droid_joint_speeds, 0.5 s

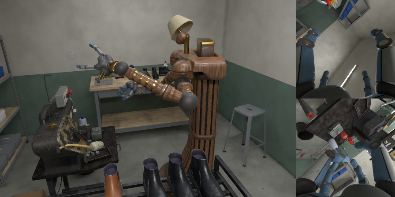R joints 55 47 -77 146 34 -92 35, 604 -75 1092, 69 38 -61, 54 30 79, 14, tips 0 3 165, 52 0 179, 0 37 179, -52 0 179. L joints 95 93 -63 107 -30 35 50, 661 440 1524, 75 -66 0, 66 75 -4, 195, tips 0 110 179, 110 0 179, 0 -110 179, -110 0 179. Torso joints 325. Base. Camera 207 1886 1823, 8 -93 -36, -100 -7 -4

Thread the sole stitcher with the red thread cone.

[0.00, 0.00, 0.00, 0.00, 0.00, 0.00, 0.00, 0.80, 0.000, -0.042, 0.014, 0.000, 0.000, 0.000, 0.000, 0.000, 0.000, 0.000, 0.000, 0.000, 0.00, 0.00, 0.00, 0.00, 0.00, 0.00, 0.00, 0.00, 0.000, 0.000, 0.000, 0.000, 0.000, 0.000, 0.000, 0.000, 0.000, 0.000, 0.000, 0.000, 0.000, 0.000, 0.000, 0.000]
